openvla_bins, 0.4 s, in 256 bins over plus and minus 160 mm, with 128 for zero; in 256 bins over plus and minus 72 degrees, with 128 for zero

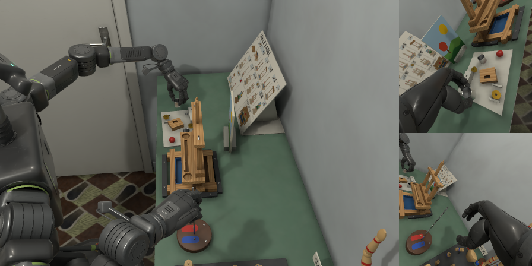R -34 196 811, 28 42 86, 59 -78 19, 46, tips 15 16 124, 24 77 125, 6 77 125, -10 40 66, -21 39 59. L -98 -143 1475, 0 70 71, -81 -42 41, 22, tips 15 -27 124, 24 -65 125, 7 -63 125, -10 -42 56, -22 -41 51. Base. Camera 1021, 0 -71 -71

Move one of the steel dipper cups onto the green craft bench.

128 128 128 128 128 128 121 128 128 128 128 128 128 128 128 128 128 128 128 128 128 128 117 102 159 127 111 111 21 128 128 128 128 128 128 128 128 128 128 127 127 128 128 128 128 128 128
